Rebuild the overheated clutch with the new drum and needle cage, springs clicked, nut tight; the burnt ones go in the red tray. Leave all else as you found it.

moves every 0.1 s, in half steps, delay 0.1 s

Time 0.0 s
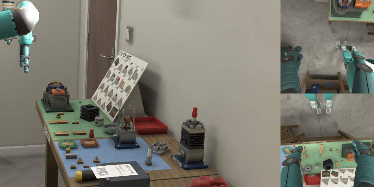C512 R383569683499600500469500595126t500425646i512574647m488574647e399518610 L343553761500600499530499405126t500575645i512426647m488426647e268498764

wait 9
Rt500501500i500499500m500499500
R500494500t500509500i500491500m500491500
R500490500t500512500i500488500m500488500
R500490500t500511500i500489500m500489500
Rt500508499i500490499m500490499
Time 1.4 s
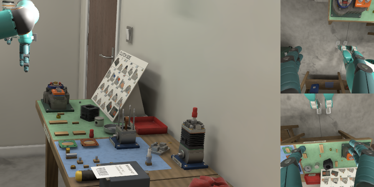C512 R383568683499600500469500595112t500435646i512563647m488563647e399517610 L343553761500600499530499405126t500575645i512426647m488426647e268498764

Rt500507500i500489500m500489500
Rt500506500i500489500m500489500
Rt500506500i500488500m500488500
Rt500507500i500489496m500489496
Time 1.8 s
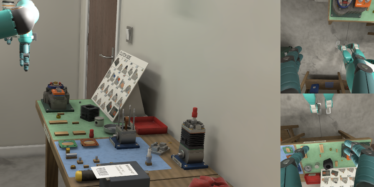C512 R383567683499600500469500595091t500443646i512551647m488551647e399517610 L343553761500600499530499405126t500575645i512426647m488426647e268498764

Rt500508500i500489492m500489492 B502501503
Rt500508500i500487485m500487485 B510503514
Rt500509497i500488487m500488487 B521505531
Rt500509493i500489492m500489492 B531509548
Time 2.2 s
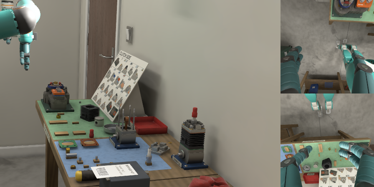C512 R383567686500600500466500594065t500452646i512534636m488534636e401517613 L341552763501600500533500406126t500575645i512426647m488426647e268498764

Rt500509490i500490497m500490497 B539512559
Rt500512486i500494499m500494499 B544514566
Rt500511490i500495500m500495500 B545514568
Rt500508494i500495500m500495500 B542513565
